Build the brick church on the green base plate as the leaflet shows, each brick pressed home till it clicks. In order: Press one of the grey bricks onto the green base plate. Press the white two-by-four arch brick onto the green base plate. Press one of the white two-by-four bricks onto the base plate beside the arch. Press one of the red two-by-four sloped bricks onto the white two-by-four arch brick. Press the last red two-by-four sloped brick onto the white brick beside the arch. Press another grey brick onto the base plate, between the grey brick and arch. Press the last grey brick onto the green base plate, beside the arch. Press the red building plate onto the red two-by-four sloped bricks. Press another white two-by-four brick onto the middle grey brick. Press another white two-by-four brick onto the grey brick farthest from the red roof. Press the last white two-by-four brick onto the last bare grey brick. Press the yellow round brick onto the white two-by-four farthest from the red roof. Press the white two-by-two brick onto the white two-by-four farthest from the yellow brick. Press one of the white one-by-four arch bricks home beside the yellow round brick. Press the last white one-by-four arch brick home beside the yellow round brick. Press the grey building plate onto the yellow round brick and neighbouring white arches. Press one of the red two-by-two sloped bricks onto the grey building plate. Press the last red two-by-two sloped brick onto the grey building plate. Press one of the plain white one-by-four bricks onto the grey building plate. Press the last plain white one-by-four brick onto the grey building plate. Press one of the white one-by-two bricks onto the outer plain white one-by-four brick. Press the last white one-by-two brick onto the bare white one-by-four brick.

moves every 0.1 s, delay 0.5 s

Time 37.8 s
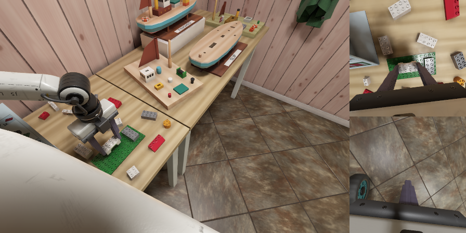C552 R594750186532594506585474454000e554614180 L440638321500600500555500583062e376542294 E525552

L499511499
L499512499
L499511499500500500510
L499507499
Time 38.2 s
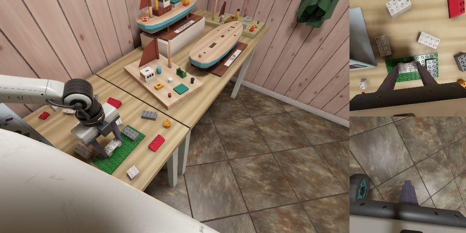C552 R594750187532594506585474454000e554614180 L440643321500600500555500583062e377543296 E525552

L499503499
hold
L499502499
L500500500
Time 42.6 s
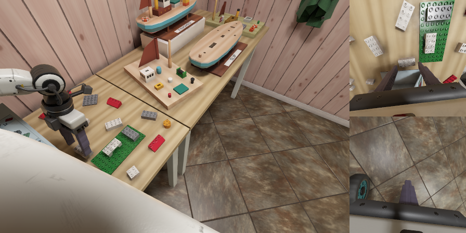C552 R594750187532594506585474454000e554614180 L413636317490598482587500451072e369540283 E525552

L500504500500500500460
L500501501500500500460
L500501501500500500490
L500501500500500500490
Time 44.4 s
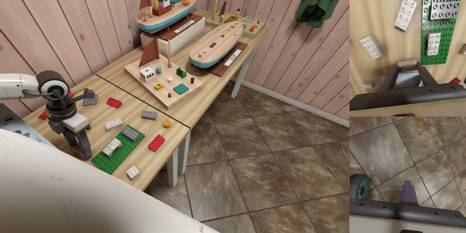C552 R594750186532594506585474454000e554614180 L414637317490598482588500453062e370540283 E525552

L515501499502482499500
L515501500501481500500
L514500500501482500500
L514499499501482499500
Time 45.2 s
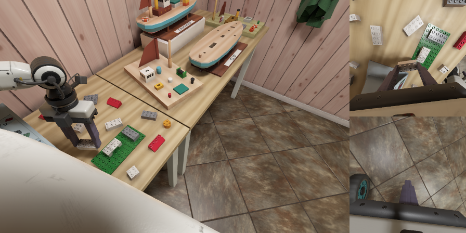C552 R594750186532594506585474454000e554614180 L425630317499599484600501501062e370540283 E525552

L514499499500482499500
L515500500499482499500
L515502500499482499500
L514504500499481499500
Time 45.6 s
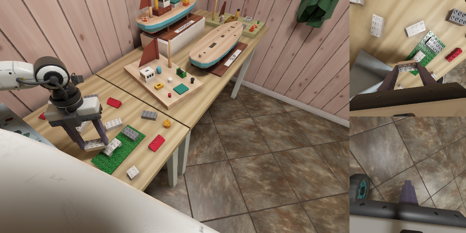C552 R594750186532594506585474454000e554614180 L432630317505599485595500530062e370540285 E525552

L514505499498481499500
L515506499498482499500
L513507499499484499500
L511506499499486499500
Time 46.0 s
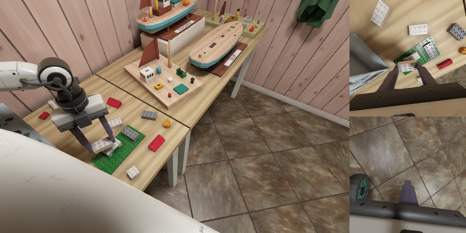C552 R594750186532594506585474454000e554614180 L438630317510599487583499556062e371540287 E525552

L508504500499490499500
L505502500499494499500
L502501500
L500500500500499500500
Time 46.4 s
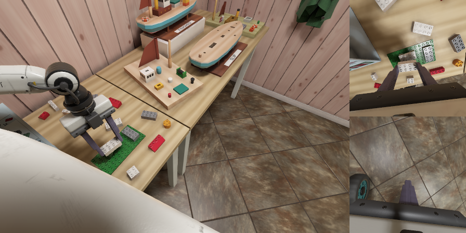C552 R594750186532594506585474454000e554614180 L444632316515598488565499576062e373541289 E525552

L500500500
hold
hold
L501505500
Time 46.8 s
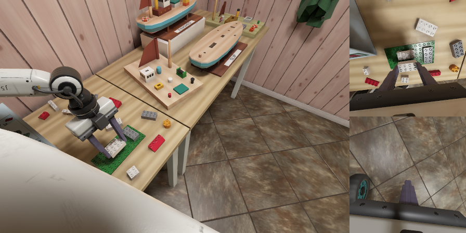C552 R594750186532594506585474454000e554614180 L447634316518598488556500583062e373541290 E525552

L501510500
L500513500
L499515500
L499512501
L499508500
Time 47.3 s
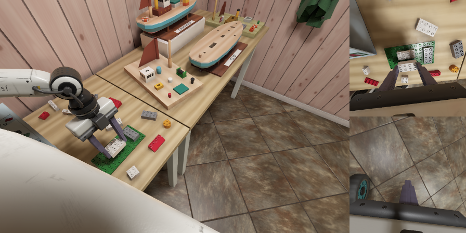C552 R594750187532594506585474454000e554614180 L447635316518598488556500583062e374542291 E525552

L500507500
L501509500
L501512499
L500512499
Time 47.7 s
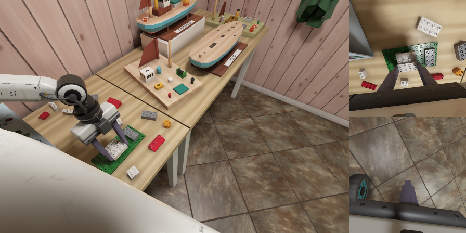C552 R594750186532594506585474454000e554614180 L447640316518598488556500583062e375543292 E525552

L499512499500500501500
L499511499500500501510
L499507499
L499503499
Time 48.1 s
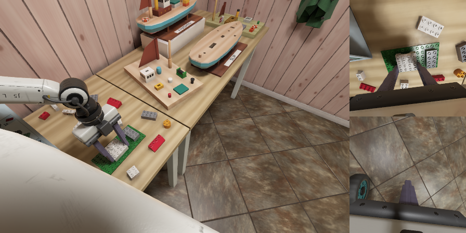C552 R594750187532594506585474454000e554614180 L447642317518598489556500583062e375543294 E525552

hold
L499502500
hold
hold
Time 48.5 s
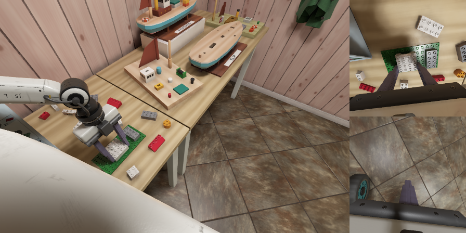C552 R594750187532594506585474454000e554614180 L447642317517598489556500583062e375543294 E525552

hold
hold
L500494500
L500487500
L499478504500502499500
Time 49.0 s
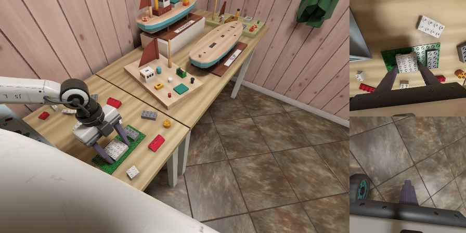C552 R594750186532594506585474454000e554614180 L447643316517598489556500583072e375543293 E525552

L497472509501506499507
L494479517503511500500
L493491524504516501500
L492498527504518501500
L492501526504518500500
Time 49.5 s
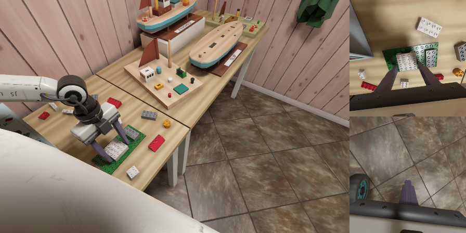C552 R594750186532594506585474454000e554614180 L447637317517598489557500582072e374542291 E525552

L491501526504517500500
L492500527504517501500
L492499527504518501500
L492499527504518501500
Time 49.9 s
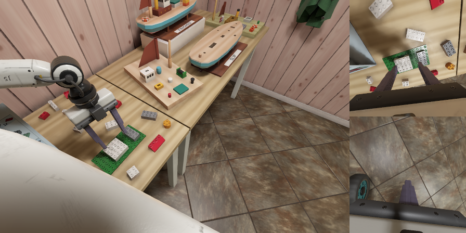C552 R594750186532594506585474454000e554614180 L444631325515598490571496570079e374542292 E525552

L491498527504517501500
L491498526504517501500
L491498526503518501500
L491499526503518502500
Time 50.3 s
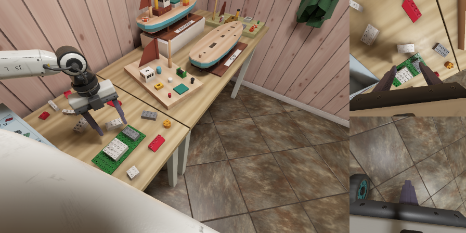C552 R594750186532594506585474454000e554614180 L440631338512599492589493545079e378543297 E525552

L492500527503517502500
L492501527503517502500
L492503526503518502500e511499511
L491505526503518501500
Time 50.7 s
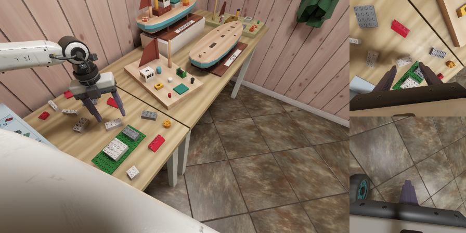C552 R594750187532594506585474454000e554614180 L436630350508599494598493519079e381544301 E525552

L491507527503518502500
L491510526502518502500
L493509524502516502500
L494507520502513502500
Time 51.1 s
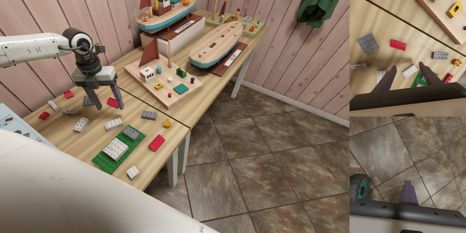C552 R594750187532594506585474454000e554614180 L433630361505600496600495495079e384545305 E525552

L496505514502509501500
L497504509501506501500
L498502504
hold
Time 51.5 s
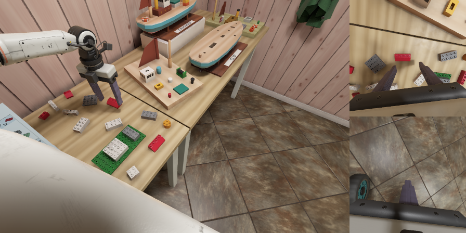C552 R594750186532594506585474454000e554614180 L429634373501600498594498465079e392546312 E525552

hold
L500504500
L500509500
L501514500
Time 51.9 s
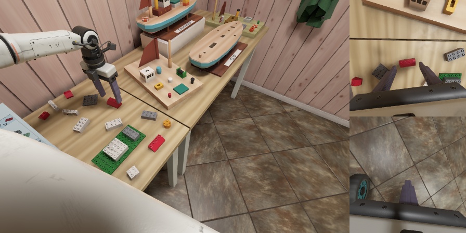C552 R594750186532594506585474454000e554614180 L427636378500600499590500456079e395547314 E525552

L500517500
L500515500
L500510500501500499460
L500505500501500500460
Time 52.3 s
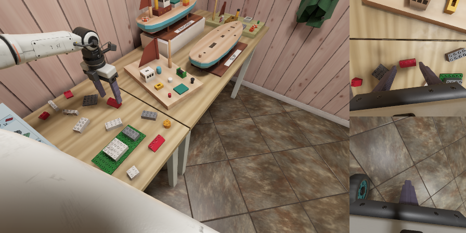C552 R594750187532594506585474454000e554614180 L427637378500600500590500456079e395548314 E525552

L500502500500500500460
L501500500500500500460
L500500500500500500490
L500500500500500500490
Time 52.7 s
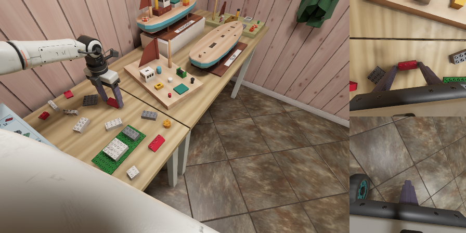C552 R594750186532594506585474454000e554614180 L427644378500600500590500456079e396550315 E525552

L500500500500500500490
hold
hold
hold
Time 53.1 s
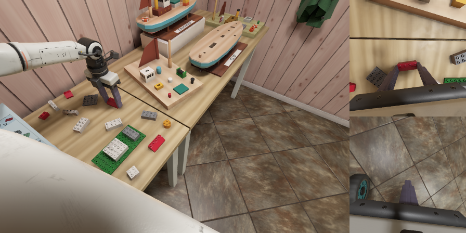C552 R594750187532594506585474454000e554614180 L427645378500600500590500456062e396551315 E525552

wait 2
L500494500
L501486500500501500500
L504475498500503500500
L509469494500505500500
L519475488499511500500
L528486482499516500500
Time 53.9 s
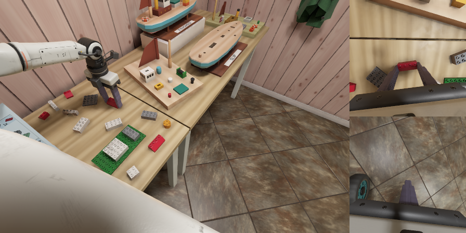C552 R594750186532594506585474454000e554614180 L427644378500600500590500456062e396550314 E525552

L533495480500518500500
L533499481500519500500
L533500481499519500500e507498506
L532500480499519500500e508497506
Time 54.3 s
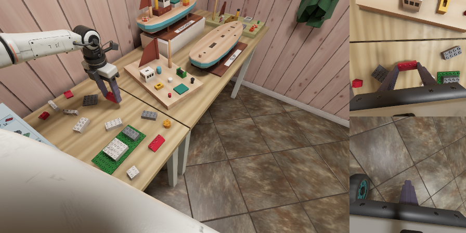C552 R594750187532594506585474454000e554614180 L432632375500600500585500447062e394546313 E525552

L533498480500519499500
L533498481500518499500
L533498481499518500500
L532497480499518500500
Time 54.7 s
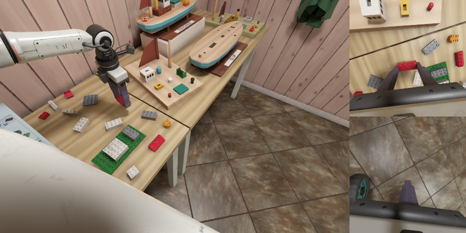C552 R594750186532594506585474454000e554614180 L447631366499600500566501425062e395546314 E525552

L532496481500518500500
L532496481500519500500
L533496481500519500500
L533496480499518499500
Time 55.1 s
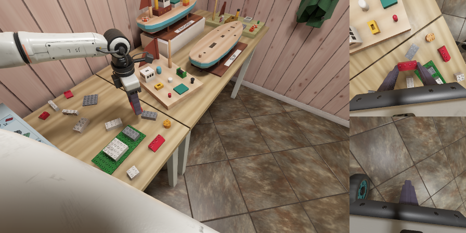C552 R594750186532594506585474454000e554614180 L462630357500600500542500409062e400546318 E525552

L532498480499518499500
L532499481500518500500e524498510
L532500481500518500500
L533501481500519500500
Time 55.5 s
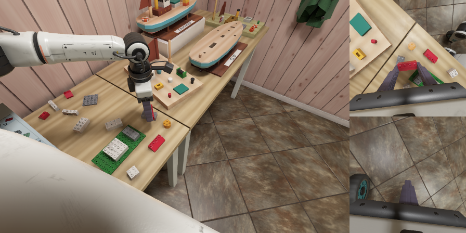C552 R594750186532594506585474454000e554614180 L476628349500600500514500401062e408547322 E525552

L533503480500519499500
L532504481500518499500
L532505481500518500500
L532507481500518500500
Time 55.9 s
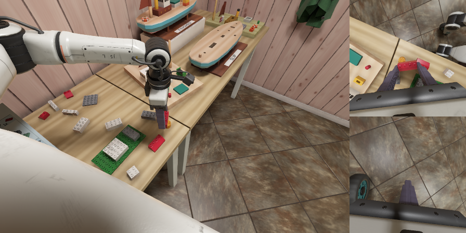C552 R594750187532594506585474454000e554614180 L491628340500600500486500401062e418547326 E525552

L530507483500517500500
L525505485500515499500
L518503489500510499500
L511502494500506500500
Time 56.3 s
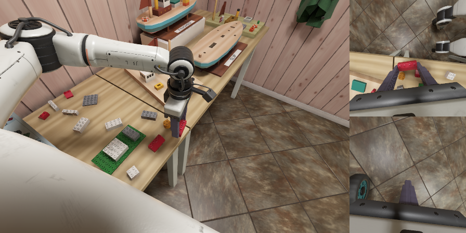C552 R594750187532594506585474454000e554614180 L504629332500600500461500408062e428548328 E525552

L505501497500503500500
L501501499
hold
hold
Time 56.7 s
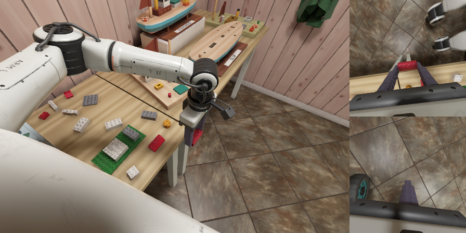C552 R594750187532594506585474454000e554614180 L516632324500600500439500421062e442551329 E525552

B500500501
B500500506
B500500517
B500500529
